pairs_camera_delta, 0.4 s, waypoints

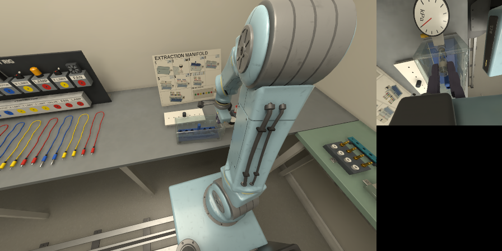R 147 -36 646, 0 62 79, 15 78 -61, 15. Base. Head -15 52. Camera 608, 0 -62 -79

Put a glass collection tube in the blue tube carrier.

position x=+0 y=+11 z=+14 rotation rx=+0.0 ry=-0.3 rz=+0.2 grip=-4 | base forward=+0 left=+0 turn_left=+0.0
